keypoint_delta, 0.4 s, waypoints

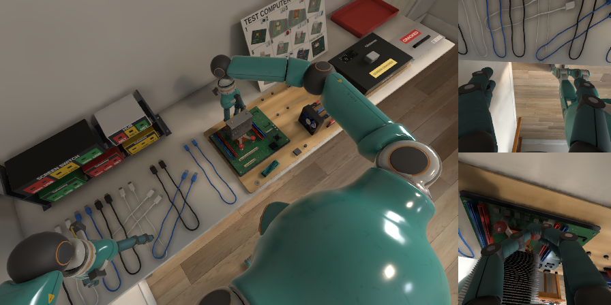R -10 746 499, 18 96 -23, 60 8 80, 1, tips 0 -14 144, 12 -2 142, -12 12 147. L -291 578 1, 0 100 0, 81 0 58, 126, tips 0 75 145, 12 -74 147, -12 -74 147. Base. Camera 795, -5 90 43, 100 5 0

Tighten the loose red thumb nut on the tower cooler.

R512499509480501496482500481t500529482i500491496m500470484 L500500500 B500500500
